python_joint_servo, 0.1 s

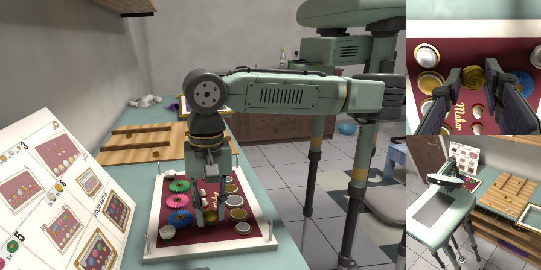R joints -89 100 84 85 -99 -97 94, 623 406 55, 0 -1 -100, 100 -1 0, 28. Torso joints 571. Base. Camera 661 844 383, -7 -93 -35, -99 10 -5
arm.servo_j([-1.551, 1.737, 1.465, 1.478, -1.733, -1.690, 1.638])
arm.gripper.move(0.028)
torso.move(0.571)
base.move(0.000, 0.000, 0.000)

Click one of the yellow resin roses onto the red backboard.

arm.servo_j([-1.554, 1.732, 1.467, 1.484, -1.730, -1.687, 1.636])
arm.gripper.move(0.000)
